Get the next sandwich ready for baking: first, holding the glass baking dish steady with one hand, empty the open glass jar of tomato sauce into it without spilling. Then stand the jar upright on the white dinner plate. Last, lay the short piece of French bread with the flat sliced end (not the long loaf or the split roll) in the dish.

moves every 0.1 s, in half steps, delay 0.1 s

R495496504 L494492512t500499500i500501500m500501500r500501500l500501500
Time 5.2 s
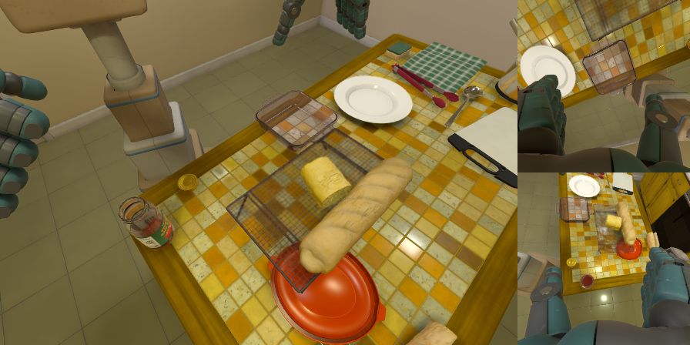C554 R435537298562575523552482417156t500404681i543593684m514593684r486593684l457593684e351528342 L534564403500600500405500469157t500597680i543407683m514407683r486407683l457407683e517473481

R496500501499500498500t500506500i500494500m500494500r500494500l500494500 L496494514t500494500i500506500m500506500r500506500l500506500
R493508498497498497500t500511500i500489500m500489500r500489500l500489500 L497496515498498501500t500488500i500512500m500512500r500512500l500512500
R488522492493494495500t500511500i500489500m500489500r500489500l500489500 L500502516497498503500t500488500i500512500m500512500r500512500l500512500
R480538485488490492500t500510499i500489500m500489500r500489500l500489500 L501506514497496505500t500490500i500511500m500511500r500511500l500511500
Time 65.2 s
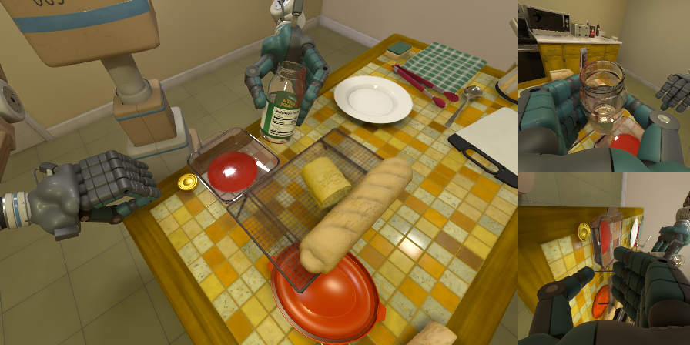C554 R433608317571550549541414529034t500468680i543528684m514528684r486528684l457528684e345577357 L512578352492523403402482504067t500548680i543455684m514455684r486455684l457455684e511542497

hold
L501492504
L511484504496494498500
L525472503490484498500
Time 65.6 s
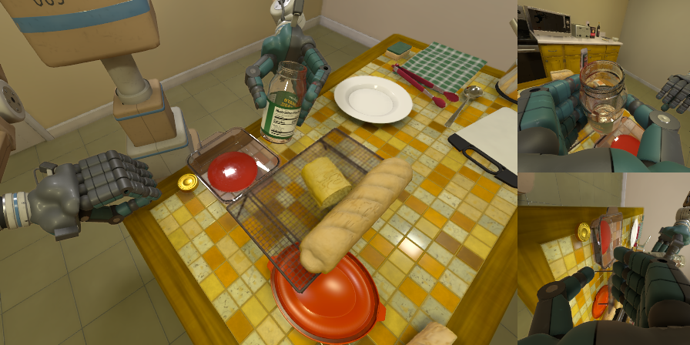C554 R433608317571550549541414529034t500468680i543528683m514528684r486528683l457528683e345577357 L513577352492522403402482504067t500548680i543455684m514455684r486455684l457455684e511543497

L535468505487480497500
L530476509490484498500
L515486509496492498500
hold
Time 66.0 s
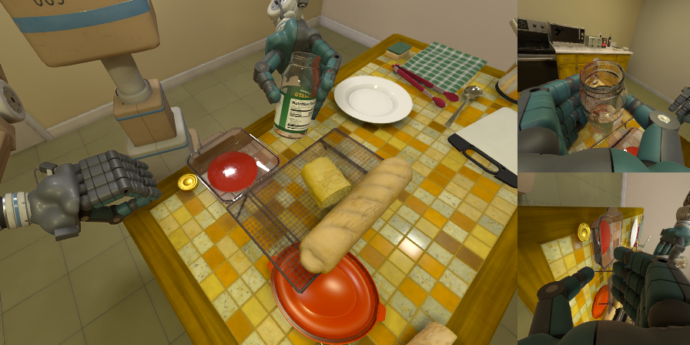C554 R433608317571550549541414529034t500468680i543528684m514528683r486528684l457528684e345577357 L519573352504516401402484493067t500548680i543455684m514455684r486455684l457455684e511542498

hold
hold
hold
hold
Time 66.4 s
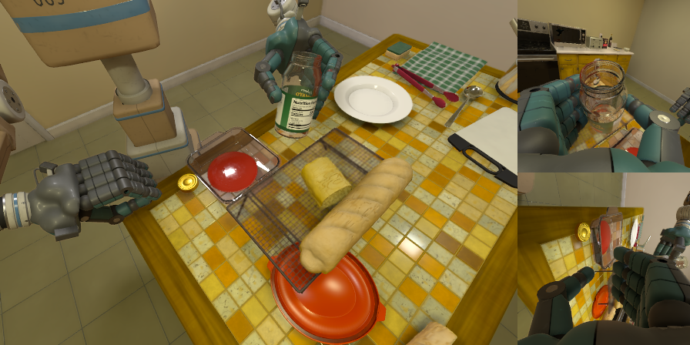C554 R433608317571550549541414529034t500468680i543528684m514528684r486528684l457528684e345577357 L519573352505516401402484493067t500548680i543455684m514455684r486455684l457455684e511542498

L499494506
hold
hold
hold
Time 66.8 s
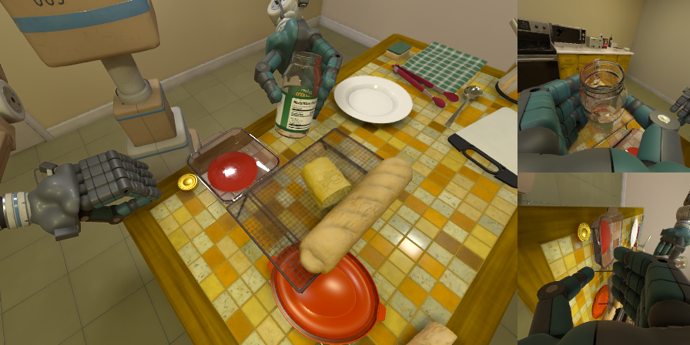C554 R433608317571550549541414529034t500468680i543528684m514528684r486528684l457528684e345577357 L519573352505516401402484493067t500548680i543455684m514455684r486455684l457455684e511542498

L499494506500498500500
L505498509500496500500
L513502516502494499500
L526510525503490500500
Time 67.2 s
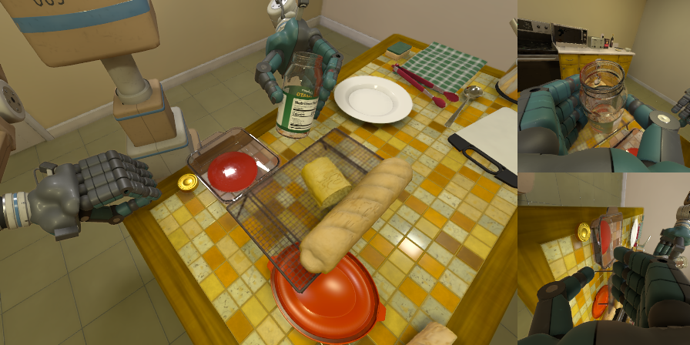C554 R433608317571550549541414529034t500468680i543528684m514528684r486528684l457528684e345577357 L520573352507516401402484491067t500548680i543455684m514455684r486455684l457455684e511542498

L538516534506486501500
L552524545507480499500
L563530552507476499500
L568534558508474501500
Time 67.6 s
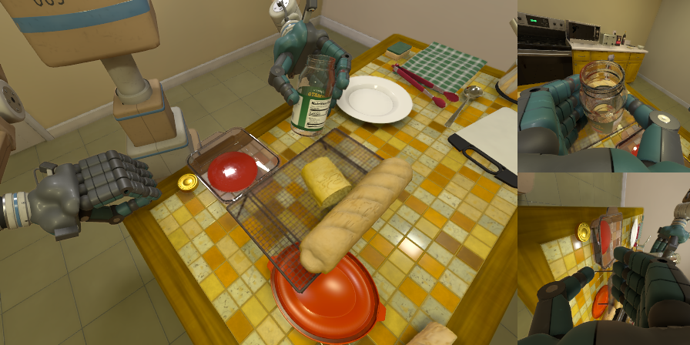C554 R433608317571550549541414529034t500468680i543528684m514528684r486528684l457528684e345577357 L530579359519520404404484478067t500548680i543455684m514455684r486455684l457455684e511538501

L570532561508474501500
L570530564510474500500
L568528566510474500500
L568528566510474500500
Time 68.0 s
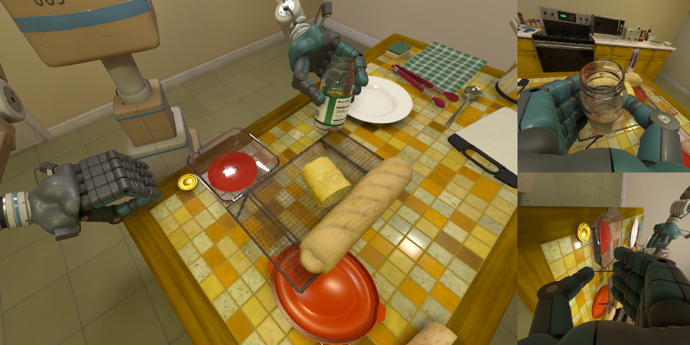C554 R433608317571550549541414529034t500468680i543528684m514528684r486528684l457528684e345577357 L545587371536526411410486459067t500548680i543455684m514455684r486455684l457455684e510532504

L567526567510474500500
L567522570510474500500e496494508
L566522572508474501500
L563520572508474501500
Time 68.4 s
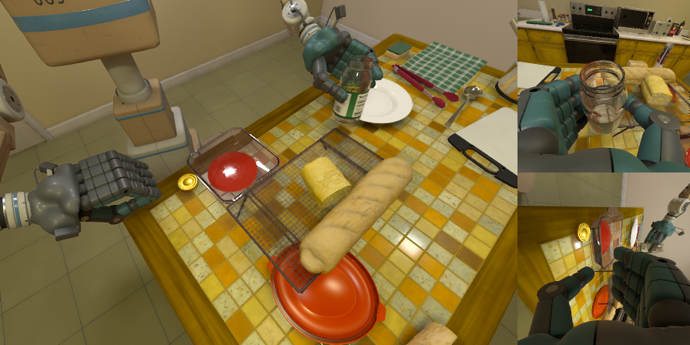C554 R433608317571550549541414529034t500468680i543528684m514528684r486528684l457528684e345576357 L561594385552532421419489442067t500548680i543455684m514455684r486455684l457455684e510528506

L563520575510474500500
L562514576510474500500
L560514577508474501500
L560512577508476501500
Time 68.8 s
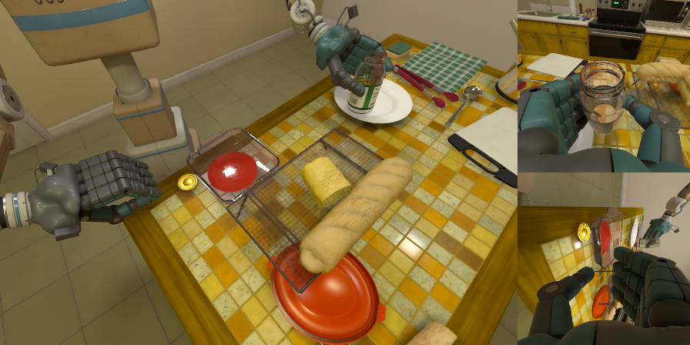C554 R433608317571550549541414529034t500468680i543528684m514528684r486528684l457528684e345576357 L575600401566537434432493427067t500548680i543455684m514455684r486455684l457455684e510524507

L559512579508476501500
L556508578508476501500
L553508578508476501500
L545512569507480499500
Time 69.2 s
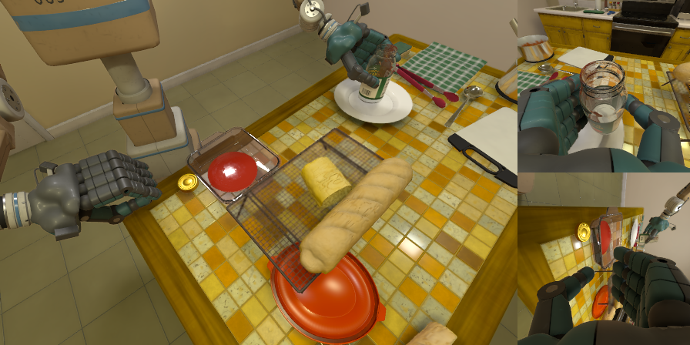C554 R433608317571550549541414529034t500468680i543528684m514528684r486528684l457528684e345576357 L589604417575542449445497416067t500548680i543455684m514455684r486455684l457455684e510522507

L537518558504484499500
L524526542503488500500
L511534530503492500500
L500536513
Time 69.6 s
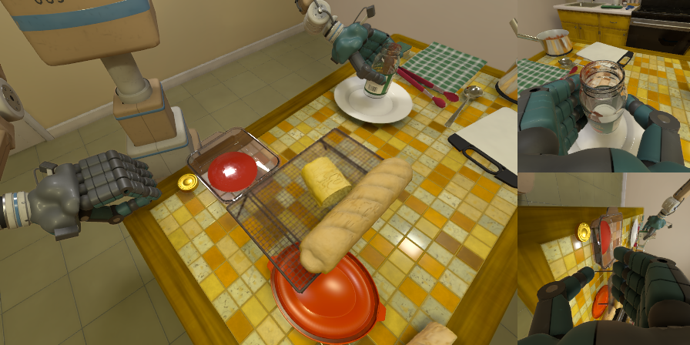C554 R433608317571551549541414529034t500468680i543528684m514528684r486528684l457528684e345576357 L597610428580543459454499411067t500548680i543455684m514455684r486455684l457455684e508527510

L494532502
L492520499
L493510501
hold
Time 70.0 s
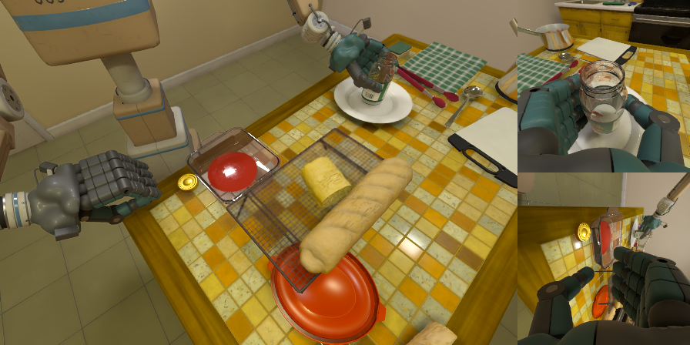C554 R433608317571550549541414529034t500468680i543528684m514528684r486528684l457528684e345576357 L597618429580543459455500411067t500548680i543455684m514455684r486455684l457455684e504540511

hold
hold
hold
hold
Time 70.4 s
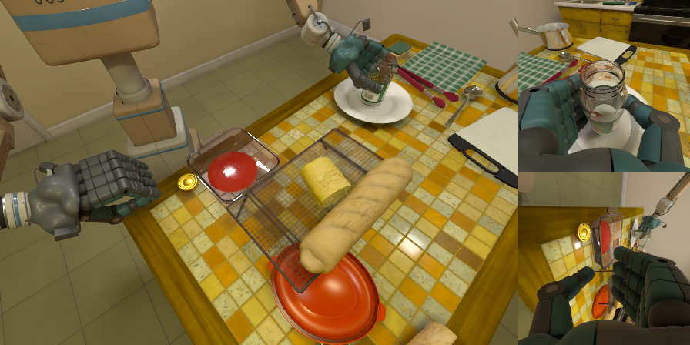C554 R433608317571550549541414529034t500468680i543528684m514528684r486528684l457528684e345576357 L597618429580543459455500411067t500548680i543455684m514455684r486455684l457455684e503541512

L497494503
L496494501
hold
hold
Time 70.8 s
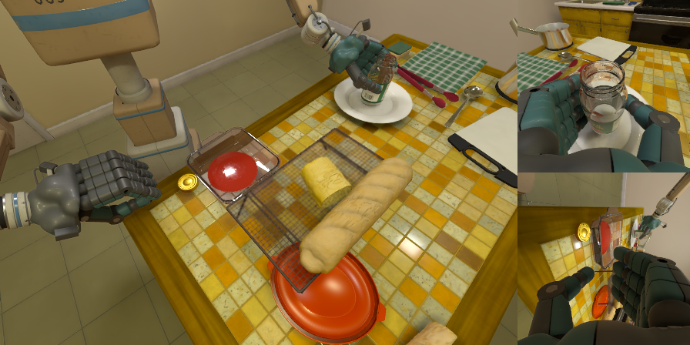C554 R433608317571550549541414529034t500468680i543528684m514528684r486528684l457528684e345576357 L596618428580543459455500411067t500548680i543455684m514455684r486455684l457455684e503541511

hold
hold
L497496503
L497502503
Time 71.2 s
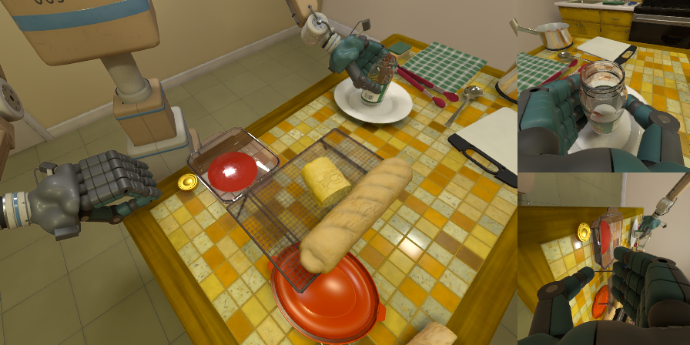C554 R433608317571550549541414529034t500468680i543528684m514528684r486528684l457528684e345576357 L596618428580543459455500411067t500548680i543455684m514455684r486455684l457455684e503541511

L497506503
L497506503
L497504503
L497504503
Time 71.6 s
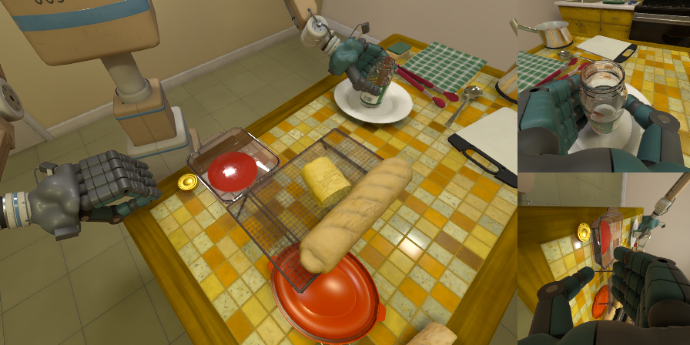C554 R433608317571550549541414529034t500468680i543528684m514528683r486528683l457528684e345576357 L597620428580543459455500411067t500548680i543455684m514455684r486455684l457455684e502544511

L497494503
hold
hold
L497494503
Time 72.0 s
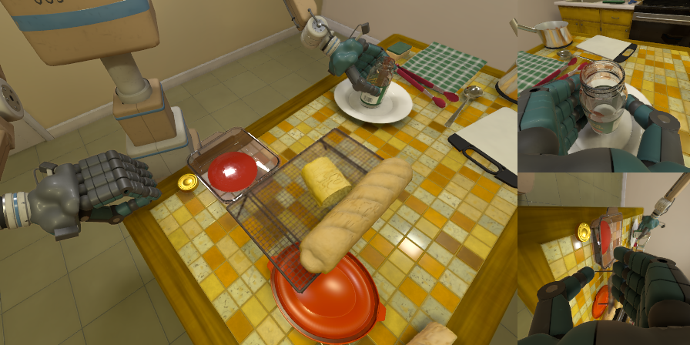C554 R433608317571550549541414529034t500468680i543528684m514528683r486528683l457528684e345576357 L597621428580544460455500411067t500548680i543455684m514455684r486455684l457455684e502545511

hold
hold
hold
Lt500490498i500505499m500505499r500505499l500505499
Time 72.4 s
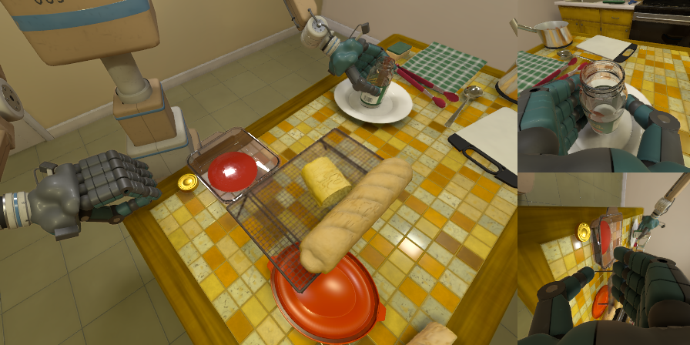C554 R433608317571550549541414529034t500468680i543528684m514528683r486528684l457528684e345576357 L597621428580544460455500411067t500548680i543455684m514455684r486455684l457455684e502544511

Lt500499500i500499500m500499500r500499500l500499500
Lt500501500
Lt500501500i500498500m500498500r500498500l500498500
Lt500502500i500498500m500498500r500498500l500498500
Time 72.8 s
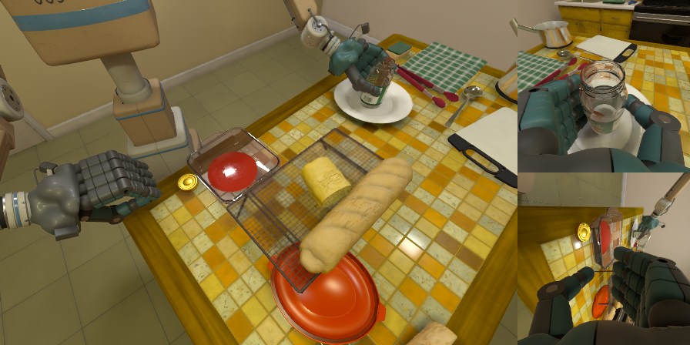C554 R433608317571550549541414529034t500468680i543528684m514528684r486528684l457528684e345576357 L597620428580543459455500411070t500550680i543454684m514454684r486454684l457454684e502544511

Lt500503500i500497500m500497500r500497500l500497500
Lt500509500i500492500m500492500r500491500l500492500
L497496503t500515500i500487500m500487500r500486500l500487500
Lt500516500i500485500m500485500r500485500l500485500
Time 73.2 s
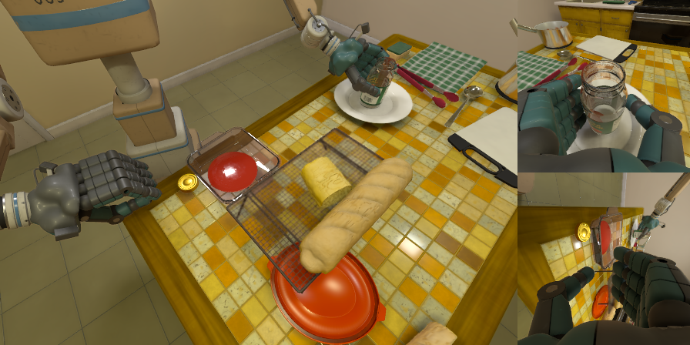C554 R433608317571550549541414529034t500468680i543528683m514528684r486528684l457528683e345576357 L597620428580543459455500411080t500554680i543449684m514449684r486449684l457449684e502544511

Lt500511500
hold
hold
Lt500502500
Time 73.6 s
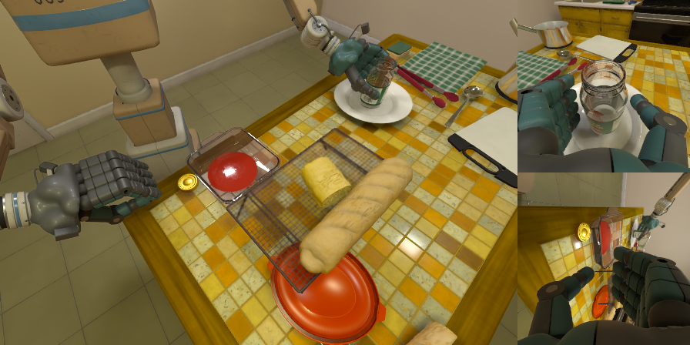C554 R433608317571550549541414529034t500468680i543528684m514528684r486528684l457528684e345576357 L597621428580543459455500411104t500566680i543437684m514437684r486437684l457437684e502545511

hold
hold
hold
hold
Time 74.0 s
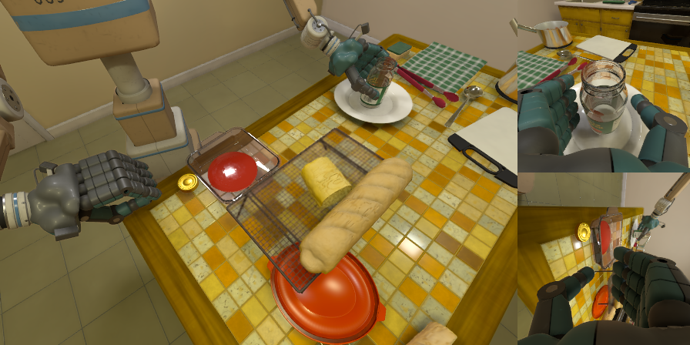C554 R433608317571550549541414529034t500468680i543528683m514528683r486528683l457528684e345576357 L597621428580543459455500411105t500567680i543436684m514436684r486436684l457436684e502545511

hold
L492490506t500501500i500499500m500499500r500499500l500499500
L485486510
L474478519
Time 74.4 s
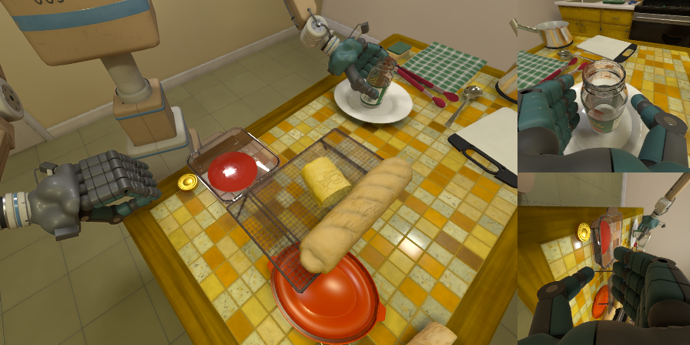C554 R433608317571550549541414529034t500468680i543528684m514528683r486528683l457528684e345576357 L596620429580543460455500411105t500567680i543436684m514436684r486436684l457436684e502544512

L463470525
L449466526
L436466523500504500500
L425468512496508498500
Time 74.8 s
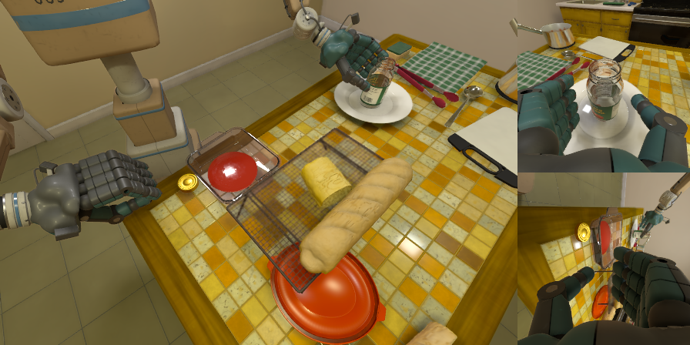C554 R433608317571550549541414529034t500468680i543528684m514528684r486528684l457528684e345576357 L587615433580544459455500411106t500567680i543436684m514436684r486436684l457436684e504532515

L418472497493514498500
L417476477487520497500
L420476459485526497500
L428474443485530497500
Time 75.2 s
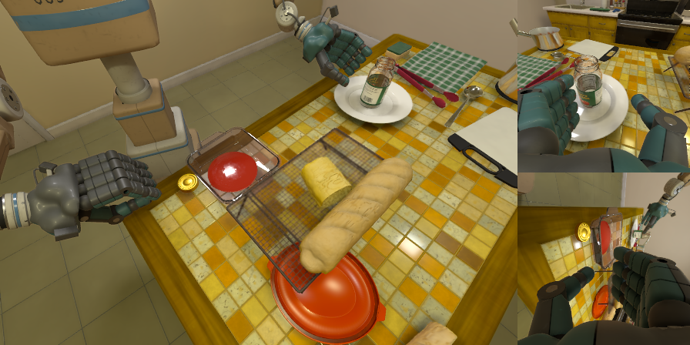C554 R433608317571550549541414529034t500468680i543528684m514528684r486528684l457528684e345576357 L570610431575540448445495417106t500567680i543436684m514436684r486436684l457436684e504520516

L433474430485534497500
L440472423485536497500
L445470419486536499500
L448468416489536499500
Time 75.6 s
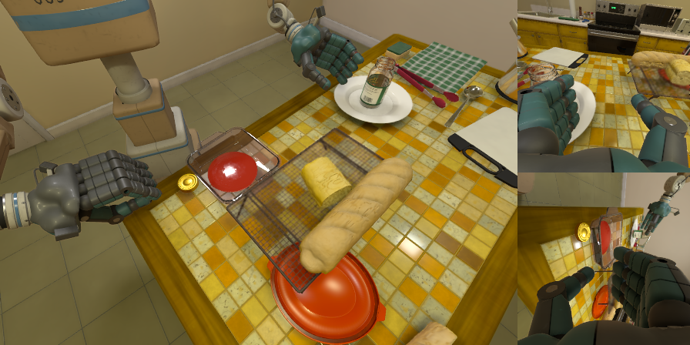C554 R433608317571550549541414529034t500468680i543528684m514528684r486528684l457528684e345576357 L556605415561532427426488433106t500567680i543436684m514436684r486436684l457436684e502522518

L450466412489536499500
L451466414490536498500
L451466417493534498500
L451464417493532498500
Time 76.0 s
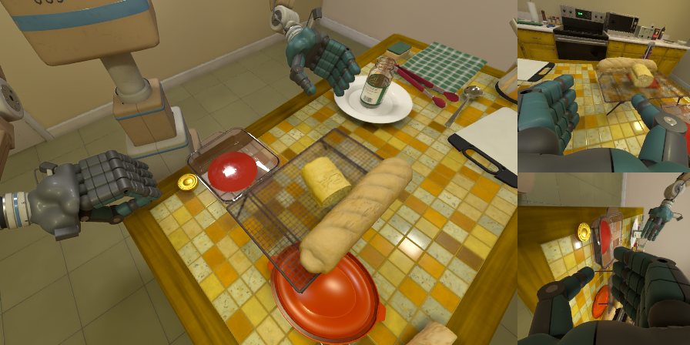C554 R433608317571550549541414529034t500468680i543528684m514528684r486528684l457528684e345576357 L546599396540525412412485455106t500567680i543436684m514436684r486436684l457436684e504526516

L449460415493532498500
L448458416495530497500
L446456418497528497500
L447454422497526497500
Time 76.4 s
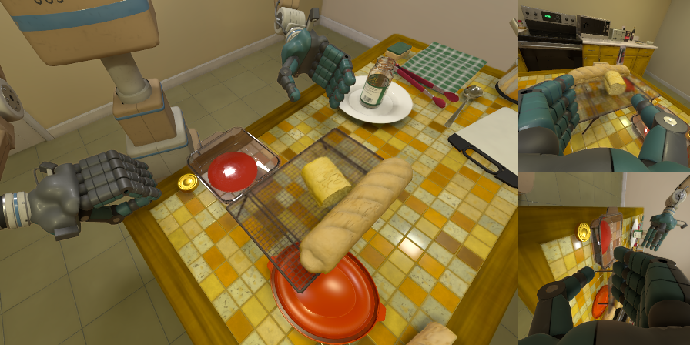C554 R433608317571550549541414529034t500468680i543528684m514528684r486528684l457528684e345576357 L535592378520521404404485477106t500567680i543436684m514436684r486436684l457436684e506532511

L448454426499522496500
L455458438499516496500
L462462453500512497500
L472470469500508497500
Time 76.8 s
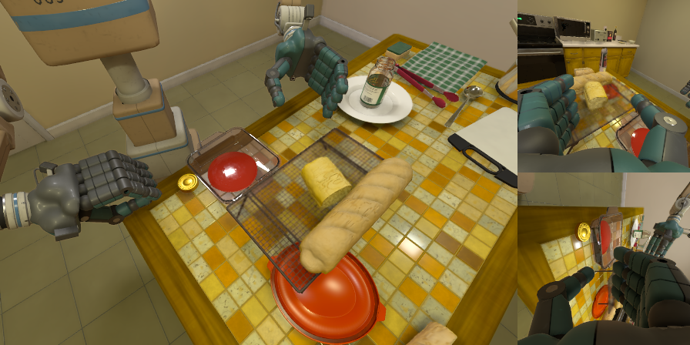C554 R433608317571550549541414529034t500468680i543528684m514528683r486528684l457528684e345576357 L526584363507520402401488491106t500567680i543436684m514436684r486436684l457436684e509538505

L479476484500506497500
L485484494
hold
hold
